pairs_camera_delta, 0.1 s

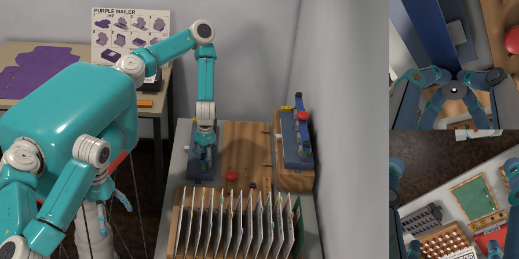R -245 218 1309, -1 78 62, 98 -12 16, 126, tips 0 -73 123, 72 0 123, 0 72 123, -72 0 123. L 39 98 1932, 0 78 63, 93 -22 28, 20, tips 0 14 121, 13 0 121, 0 -19 123, -20 0 123. Base. Camera 1388, 1 -78 -62

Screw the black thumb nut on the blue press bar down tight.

R: position x=+0 y=+0 z=+0 | L: position x=-2 y=+2 z=-3 rotation rx=+0.0 ry=+5.5 rz=+4.4 grip=-15 thumb thumb_x=+0 thumb_y=-18 thumb_z=-12 index index_x=-26 index_y=+0 index_z=-18 middle middle_x=+0 middle_y=+34 middle_z=-23 ring ring_x=+34 ring_y=+0 ring_z=-23 | base forward=+0 left=+0 turn_left=+0.0
